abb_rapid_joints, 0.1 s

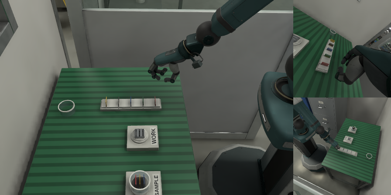R joints 1 4 137 -3 9, 507 16 87, 9 10 -99, 99 -14 7, 6, tips 18 31 106, 18 59 107, 6 43 74. Torso joints 517. Base. Camera 455 721 713, 10 -70 -71, -99 -16 1
MoveAbsJ [0.5,4.4,136.7,-2.7,9.2], vmax, fine, tool0;
g_MoveTo 5.5;
Set_thumb [18.0,30.9,105.7];
Set_index [18.4,59.4,106.9];
Set_middle [6.0,43.4,73.6];
Set_torso [516.8];
Set_base [0.0,0.0,0.0];

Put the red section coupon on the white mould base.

MoveAbsJ [-3.6,10.8,134.9,-8.1,10.8], vmax, fine, tool0;
g_MoveTo 1.4;
Set_thumb [18.0,31.9,106.7];
Set_index [18.4,61.4,107.9];
Set_middle [6.0,43.4,74.6];
